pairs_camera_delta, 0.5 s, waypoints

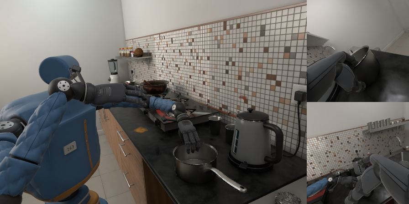R -89 -12 698, 39 30 87, 92 -19 -35, 96, tips 17 -13 122, 29 106 124, 6 107 125, -18 107 121. L 157 214 894, 14 98 -11, -13 13 98, 43, tips 16 -17 124, 26 -77 125, 6 -77 125, -15 -77 121. Camera 525, -8 -96 -28

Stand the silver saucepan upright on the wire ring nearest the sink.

R: position x=+0 y=+0 z=+0 rotation rx=+0.0 ry=+0.0 rz=-0.1 | L: position x=+1 y=+5 z=+2 rotation rx=+0.0 ry=+0.0 rz=-0.1 grip=-8 thumb thumb_x=+0 thumb_y=-6 thumb_z=+0 index index_x=+0 index_y=+4 index_z=+0 middle middle_x=+0 middle_y=+4 middle_z=+0 ring ring_x=+0 ring_y=+4 ring_z=+0
